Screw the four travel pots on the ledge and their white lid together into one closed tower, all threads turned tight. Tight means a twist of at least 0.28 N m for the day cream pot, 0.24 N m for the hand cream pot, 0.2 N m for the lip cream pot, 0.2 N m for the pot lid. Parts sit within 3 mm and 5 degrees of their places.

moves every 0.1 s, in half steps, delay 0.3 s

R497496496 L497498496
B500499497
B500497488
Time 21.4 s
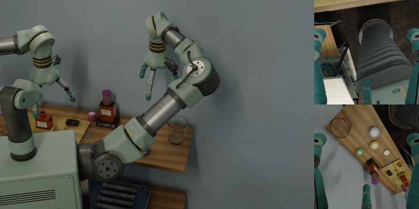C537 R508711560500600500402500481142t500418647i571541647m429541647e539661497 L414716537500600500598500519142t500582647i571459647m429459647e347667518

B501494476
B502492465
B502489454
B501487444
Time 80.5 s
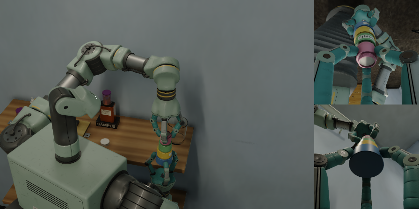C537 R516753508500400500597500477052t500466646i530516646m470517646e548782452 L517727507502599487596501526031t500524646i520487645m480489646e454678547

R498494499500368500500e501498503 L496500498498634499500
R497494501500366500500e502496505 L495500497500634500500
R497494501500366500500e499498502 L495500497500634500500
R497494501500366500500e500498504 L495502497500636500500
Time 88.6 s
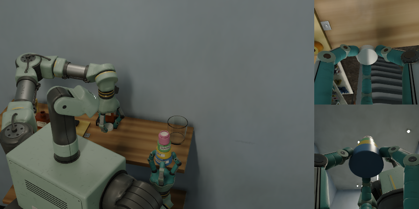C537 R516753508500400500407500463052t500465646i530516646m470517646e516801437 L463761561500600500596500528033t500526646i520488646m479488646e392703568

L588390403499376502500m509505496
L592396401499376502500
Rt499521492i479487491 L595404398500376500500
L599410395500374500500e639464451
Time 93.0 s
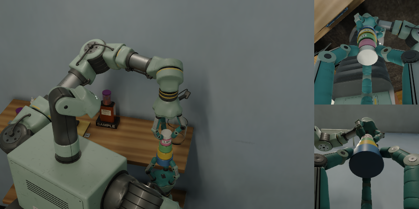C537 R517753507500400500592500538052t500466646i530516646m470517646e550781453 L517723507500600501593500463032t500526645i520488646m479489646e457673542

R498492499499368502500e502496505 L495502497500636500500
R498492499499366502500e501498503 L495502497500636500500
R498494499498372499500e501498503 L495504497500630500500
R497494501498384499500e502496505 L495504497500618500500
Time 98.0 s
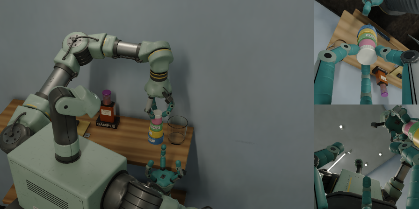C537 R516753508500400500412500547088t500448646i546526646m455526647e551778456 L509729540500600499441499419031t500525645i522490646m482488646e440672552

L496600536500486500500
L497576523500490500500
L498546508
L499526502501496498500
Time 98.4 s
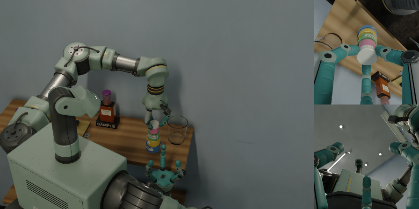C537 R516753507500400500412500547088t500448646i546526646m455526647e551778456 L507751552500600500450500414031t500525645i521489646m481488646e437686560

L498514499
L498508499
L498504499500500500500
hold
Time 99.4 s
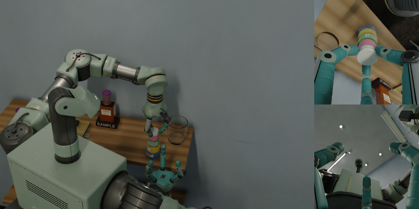C537 R516753507500400500412500547088t500448646i546526646m455526647e551778456 L507761554500600500453500412031t500525645i521489646m481489646e437694562

hold
Lt500486494i482509491m515511492
L496500498t500495499i494503498m505504498
L496498498t500501500i501500500m499500500
Lt500502500i502499500m499499500
L498494499t500503500i502498500m498499500
L496486498t500503500i503498500m497498500
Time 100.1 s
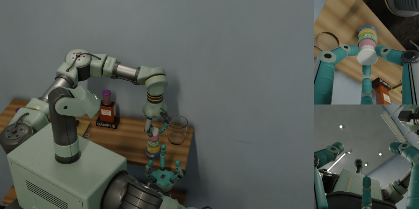C537 R516753508500400500412500547088t500448646i546526646m455526647e551778456 L507761554500600500453500412032t500526646i520489646m480489646e437694562

L497470496t500513500i511493500m487492500
L497454492t500514500i513492500m486492500
L493434474t500509500
L488422452
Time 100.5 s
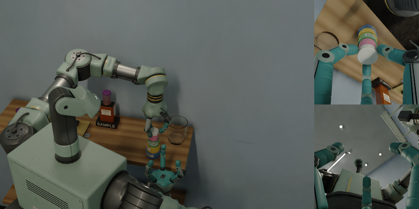C537 R516753508500400500412500547088t500448646i546526646m455526647e551778456 L507760554500600500453500412038t500529646i523487646m478488646e437694562

L484424425e499460488
L480438410
L480458414
L483474431
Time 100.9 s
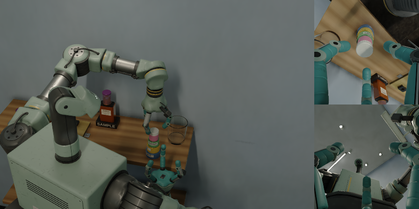C537 R516753508500400500412500547088t500448646i546526646m455526647e551778456 L506751551500600500453500412066t500542646i536480646m465480646e436687560

L488486456
hold
hold
hold
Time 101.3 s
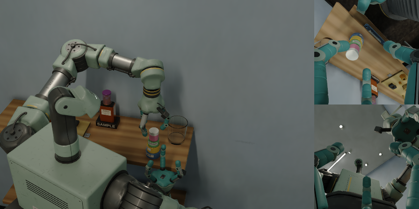C537 R516753508500400500412500547088t500448646i546526646m455526647e551778456 L504743537500600500453501412067t500542646i536479646m464479646e437683559

hold
hold
hold
L496500500
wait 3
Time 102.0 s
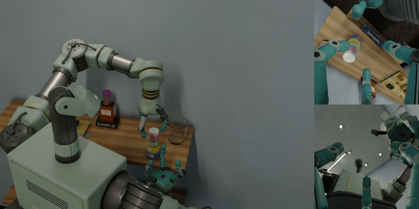C537 R516753508500400500412500547088t500448646i546526646m455526647e551778456 L503742534500600500453500412067t500542646i536479646m464479646e437682558

hold
hold
hold
hold
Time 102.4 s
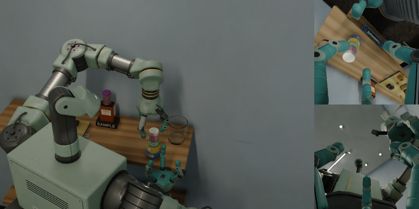C537 R516753508500400500412500547088t500448646i546526646m455526647e551778456 L503742535500600500453500412067t500542646i536479646m464479646e437682558

hold
hold
hold
hold
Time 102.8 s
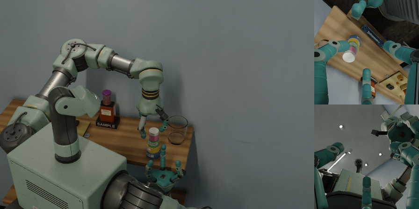C537 R516753508500400500412500547088t500448646i546526646m455526647e551778456 L503742534500600500453500412067t500542646i536479646m464479646e437682558

hold
hold
hold
hold
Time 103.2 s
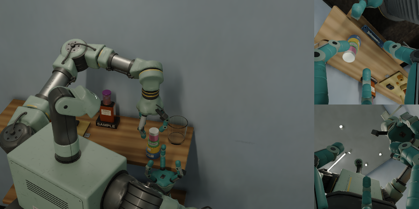C537 R516753508500400500412500547088t500448646i546526646m455526647e551778456 L503742534500600500453500412067t500542646i536479646m464479646e437682558

done
